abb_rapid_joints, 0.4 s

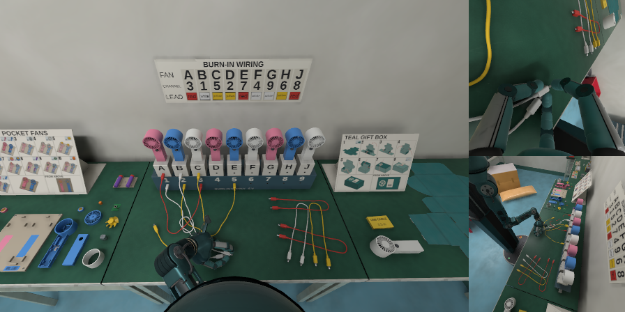R joints -42 -7 115 -39 -90 166, 341 26 19, 7 -74 -66, -83 -41 37, 17, tips 0 -16 151, 15 9 152, -14 8 152. Torso joints 660. Base. Head 0 46. Camera 109 -1 757, 70 0 -72, 0 -100 0
MoveAbsJ [-42.3,-7.2,114.9,-38.7,-90.4,165.9], vmax, fine, tool0;
g_MoveTo 16.5;
Set_thumb [0.0,-15.6,151.4];
Set_index [15.2,8.8,152.5];
Set_middle [-14.3,8.3,151.9];
Set_torso [660.1];
Set_base [0.0,0.0,0.0];
Set_head [0.1,45.7];

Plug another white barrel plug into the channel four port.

MoveAbsJ [-42.3,-7.3,114.7,-38.4,-90.1,166.1], vmax, fine, tool0;
g_MoveTo 14.6;
Set_thumb [0.0,10.1,135.3];
Set_index [-14.9,-8.6,129.4];
Set_middle [17.5,-10.1,126.2];
